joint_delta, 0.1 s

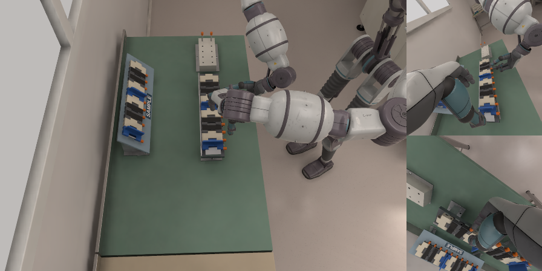R joints 98 20 -125 110 31 -89 -48, 663 -86 95, 91 -40 -4, -4 1 -100, 8, tips 21 37 153, 24 77 154, 8 55 93. L joints 92 34 -75 68 111 -77 -61, 799 126 270, 0 0 -100, 3 100 0, 94, tips 21 0 153, 30 -115 155, 6 -115 155. Torso joints 548. Base. Camera 1166 728 1282, -23 -47 -85, -91 42 1

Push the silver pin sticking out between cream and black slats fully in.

R500502497491494506497503t500500500i499506502m500500500 L499496499493500499497501t500500500m500499500
